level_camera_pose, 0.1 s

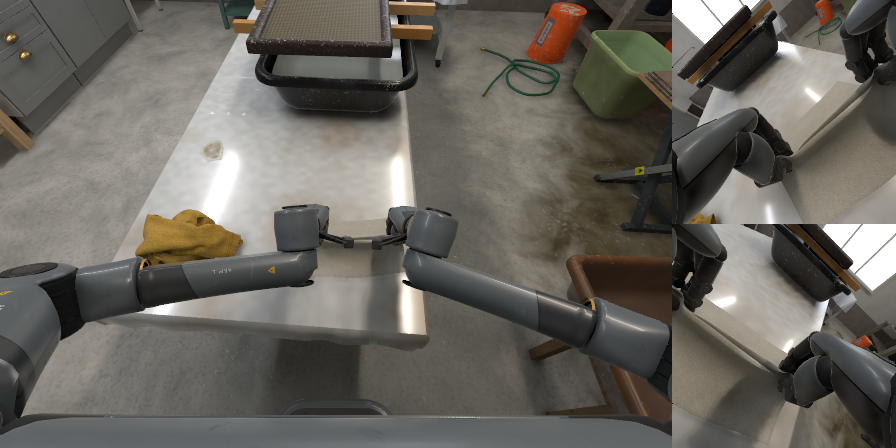R 140 621 389, -1 100 0, -4 0 100, 0, tips 16 46 120, 25 58 124, 6 61 123, -13 56 121. L -38 621 393, 1 100 -1, -10 -1 -99, 0, tips 14 -38 122, 24 -50 125, 6 -52 124, -13 -48 121. Base. Head 0 55. Camera 1395, 0 82 57, 100 0 0
R535655347499600500496500600000t500500500i500500500m500500500r500500500 L491655348501600499490499401000t500500500i500500500m500500500r500500500 B500500500 E500500

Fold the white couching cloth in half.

R535651348499600499496501600000t504520490i499483493m500494498 L490651348500600498490498401000t507473488i498519491m500508496 E501500
